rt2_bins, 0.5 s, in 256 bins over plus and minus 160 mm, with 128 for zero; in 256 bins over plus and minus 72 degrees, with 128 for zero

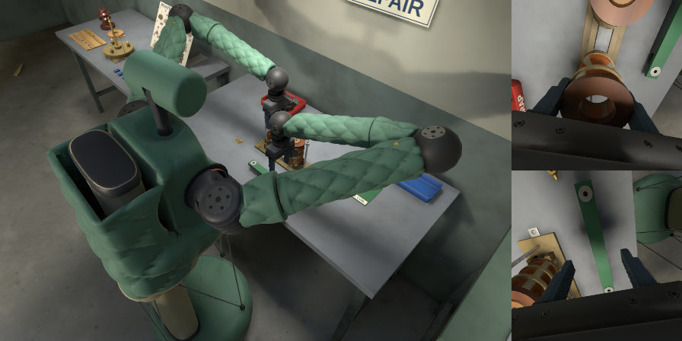R 442 -89 142, 0 0 -100, -100 -2 0, 70. L 590 86 175, 0 0 -100, -100 -2 0, 77. Base. Camera -223 -705 1092, 45 51 -74, 74 -67 -1

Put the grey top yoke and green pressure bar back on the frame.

0 127 144 72 128 128 128 94 128 129 103 128 128 128 99 128 128 128
